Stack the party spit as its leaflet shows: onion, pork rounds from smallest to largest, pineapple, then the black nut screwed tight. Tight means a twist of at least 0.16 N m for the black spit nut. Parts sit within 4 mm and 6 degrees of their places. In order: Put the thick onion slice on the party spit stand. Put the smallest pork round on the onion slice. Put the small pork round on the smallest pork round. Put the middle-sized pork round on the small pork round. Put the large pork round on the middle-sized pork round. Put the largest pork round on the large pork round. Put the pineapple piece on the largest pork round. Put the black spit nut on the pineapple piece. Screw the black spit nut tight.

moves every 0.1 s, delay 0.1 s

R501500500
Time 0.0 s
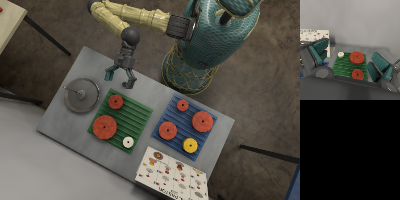C583 R461712296471535411413528540112e416755429

B500500494
B500500480
R500499501 B500500466
R500499502 B500500463
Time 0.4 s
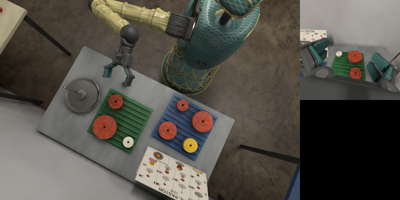C583 R457713302467535412414528543112e417755434

B500500473
B497500487
B487500489
B472500481
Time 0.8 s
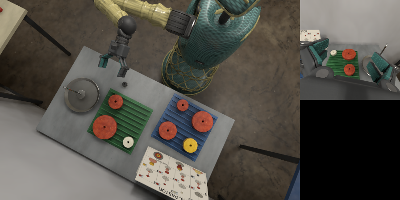C583 R451713313461536415418528549112e421756449

B459501471
B452502465
B450502465
R501499500 B457501472
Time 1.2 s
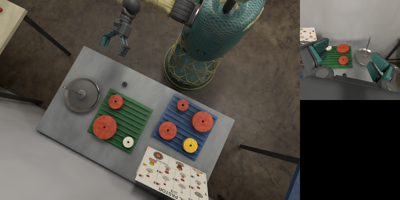C583 R452712344454535419423528557112e433755479

B469501480
B483500488
R500501496
hold
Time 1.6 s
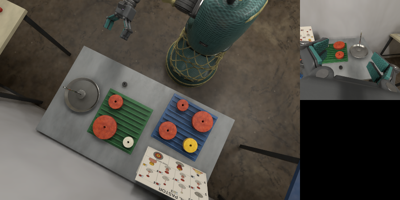C583 R454712362450535421425528560112e444756501

hold
hold
R501506488503499500500
R502514473506498501500
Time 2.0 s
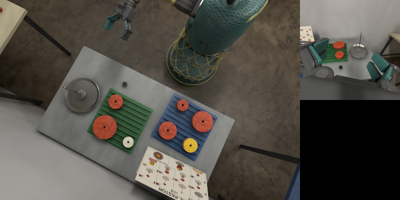C583 R454713361450536421425528560112e444755502

R503520460508496501500
R504524452509495501500
R504528446509493501500
R504530443508491501497
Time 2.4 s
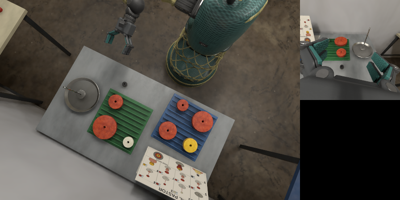C583 R455722343454545423421520559112e440741493

R505529444507490501500
R505528444506489500495
R505528444505487500500
R504528444503486500497
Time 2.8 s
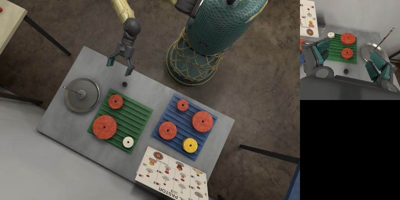C583 R457735318465553422413513548106e435725476

R504528445502485499500
R505527444502484499497e493489458
R505527444501484499500
R504528444501485499497
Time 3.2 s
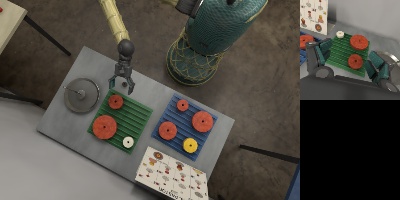C583 R458748293484556419405513528100e432717458

R504528445501486500500
R505527445501487502500
R504528443500488503500
R504528443500488503500
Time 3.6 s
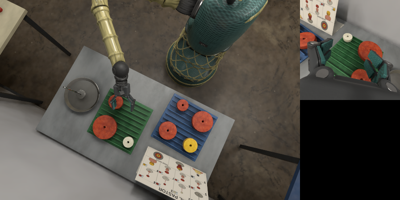C583 R460760269500558419401511508097e431712435

R504529444500489503500e505504442
R505528444500491504500e507509442
R504527447500493505500e509510445
R504524452500494506500e510511450
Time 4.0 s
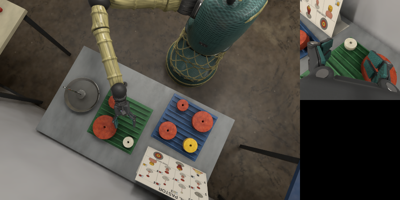C583 R462773244509559420400506493097e433713409

R503517463500495505500
R502512475499497503500
R501505488
hold
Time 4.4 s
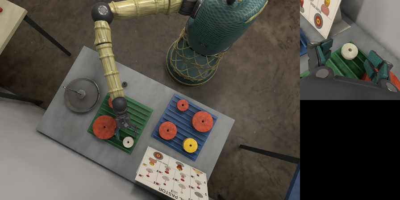C583 R463781230511560421401500486097e437717392

hold
hold
hold
hold
R501499500
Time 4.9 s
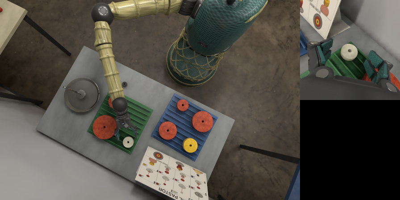C583 R463780230511560421401500487097e437717391

hold
R501499500
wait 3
R500510491
R499520483
R499525479
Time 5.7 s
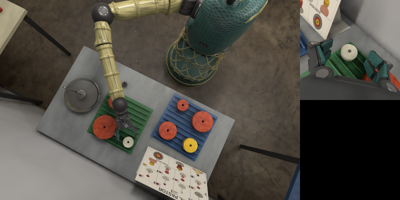C583 R463781229511560420401500487097e438718390

R500520482
R501516487
R501511490
R501507494
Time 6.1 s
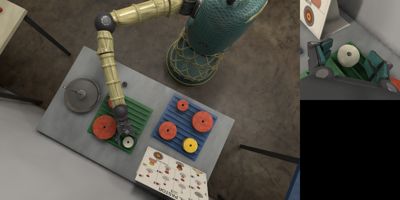C583 R463791221511560421401500487097e440723381

R500503497500501500468
R500501498
hold
R501501499
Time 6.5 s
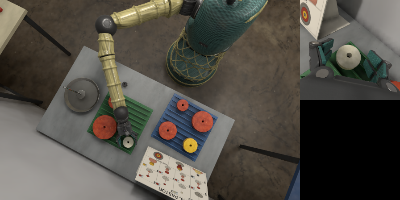C583 R463793219510560421401500487087e441724379

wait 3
R500501500500500500496
hold
hold
R500487501
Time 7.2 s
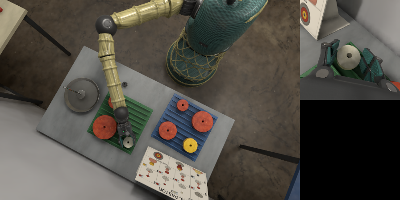C583 R463793219510560420401500487068e441724379

R498473503501501500500
R493460511500505500500
R487456520500510500500
R479460531500515500500e498464531
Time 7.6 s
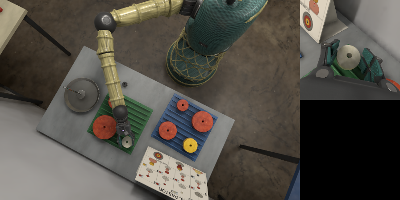C583 R461784221507560420400500491068e441718382

R473467538501519500500e495473536
R470472541501521500500e493483537
R469472543500522500500e493487537
R470472543500522500500e494490535
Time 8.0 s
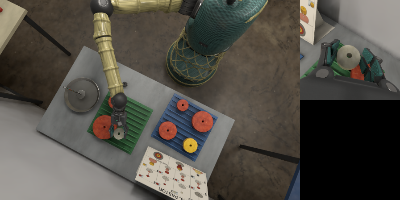C583 R450768236486560421401500517068e439706398

R469471544501523501500
R469472544501523501500
R469472544500523500500
R468471544500523500500
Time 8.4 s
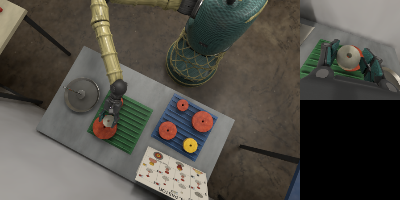C583 R437756255462560430412500548068e437702413

R469471544501523500500
R470472544501522500500
R469472544501523500500
R468471544501523500500
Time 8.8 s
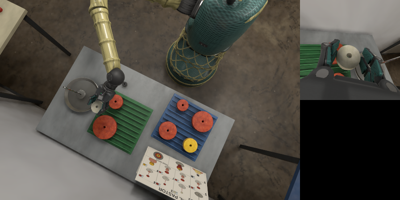C583 R423743275441560445433501574068e437697424

R469471544501523500500
R472473542501522500500
R474475539501520501500
R480481530501516501500
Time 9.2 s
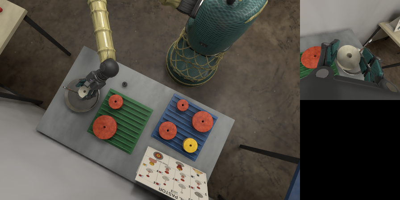C583 R410731294427560467460501592068e438693432

R486486521501512500500
R493493510
R499497503
hold
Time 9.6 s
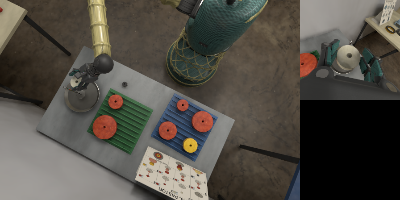C583 R403725303423560481476501597068e439691435

hold
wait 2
R488500497e498505497
R474500493e497507494
R464500491
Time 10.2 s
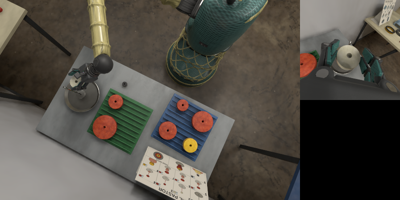C583 R401725303422560481476500597068e439691434

R462499490
R468501492499500501500
R475504493
R486509496
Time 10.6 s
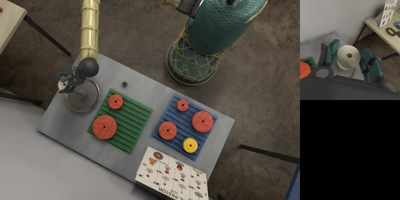C583 R386726299423560481477500597068e438693430

R496512498
R500514500
R501518500
R501529500
